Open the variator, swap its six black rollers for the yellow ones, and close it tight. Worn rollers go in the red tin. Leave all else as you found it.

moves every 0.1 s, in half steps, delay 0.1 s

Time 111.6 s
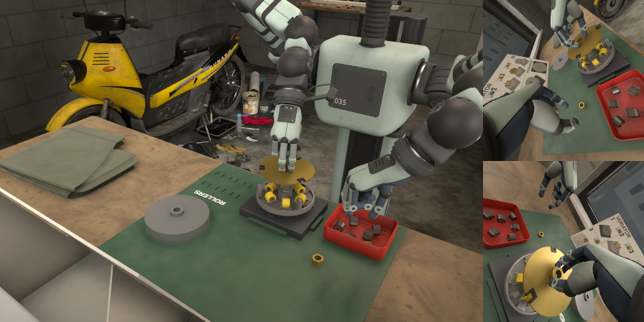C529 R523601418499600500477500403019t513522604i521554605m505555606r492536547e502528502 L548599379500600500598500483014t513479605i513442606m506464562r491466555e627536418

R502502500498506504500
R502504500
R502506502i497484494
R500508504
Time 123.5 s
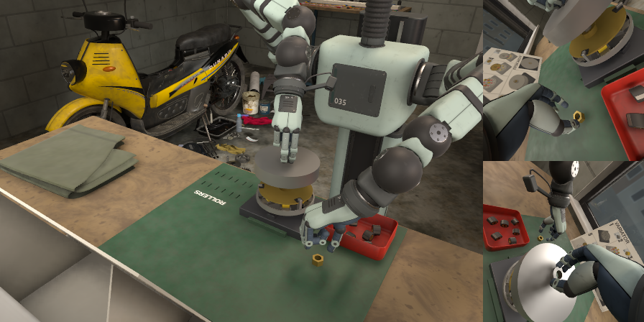C529 R523595418499600500483500401019t511523604i519555605m505557605r492536546e502526504 L533619381500600500598500483016t513481605i513441606m506463562r491466555e613547413

R502506502t505528488
R500506502
R500508504
R500510504
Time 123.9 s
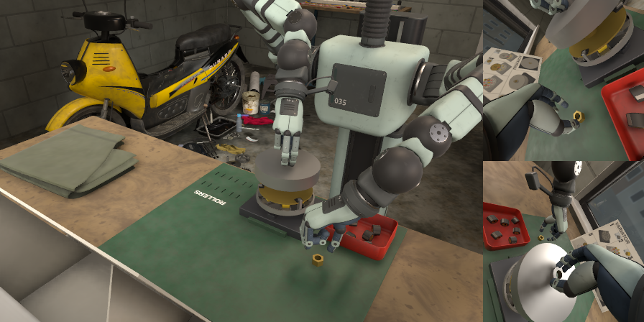C529 R524597418499600500483499401019t512523604i519555605m505556605r492536546e502527503 L533619381500600500598500483016t513481605i513441606m506463562r491466555e613547413

R500510502
R500508502
R502508502
R502508502
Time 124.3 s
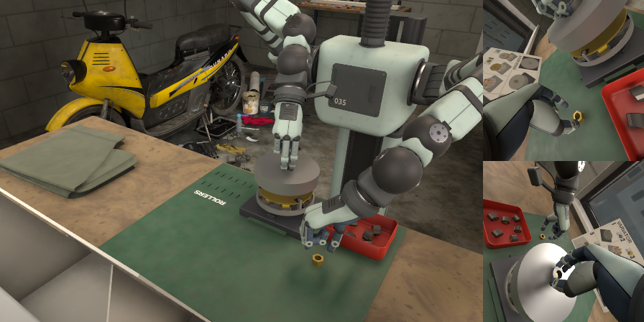C529 R524600418499600500483499401019t512523604i519555605m505556605r492536546e501527502 L533619381500600500598500483016t513481605i513441606m506463562r491466555e613547413

R500508502
R500508504
R500510504
R500510502
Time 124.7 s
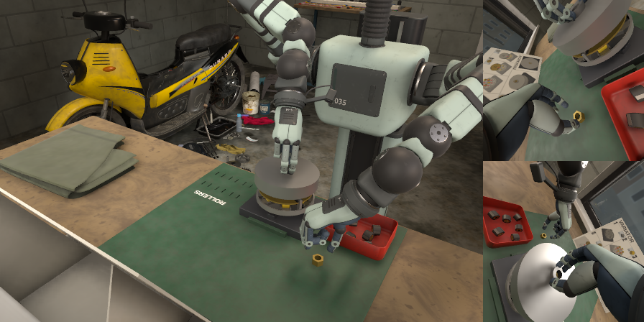C529 R524602418499600500483499401019t512523604i519555605m505556605r492536546e501528502 L533619381500600500598500483016t513481605i513441606m506463562r491466555e613547413

R500508502
R500508502
R500508504
R500510504
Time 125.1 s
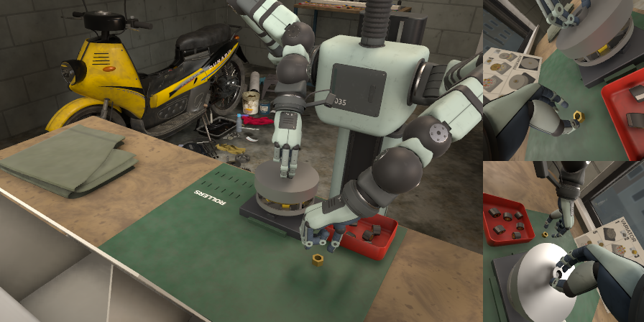C529 R524604418499600500483499401019t512523604i519555605m505556605r492536546e501529501 L533619381500600500598500483016t513481605i513441606m506463562r491466555e613547413

R500510502
R500508502
R502508502
R502508502
